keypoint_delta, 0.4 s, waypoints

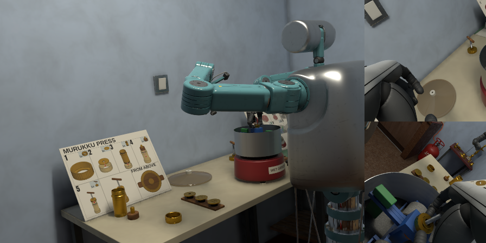R 308 302 1676, 0 100 1, -70 1 -72, 13, tips 17 27 106, 18 66 108, 7 44 65. L 93 202 1518, 24 97 11, 44 0 -90, 25, tips 16 -19 106, 16 -75 108, 6 -43 74. Base. Camera 528, -1 14 99, 100 10 0

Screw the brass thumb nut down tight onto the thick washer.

R501502501499500477505500519t500504498i501492497m500501498 L499500501505499495501499503t500500500i500500500m500500500 B500500500
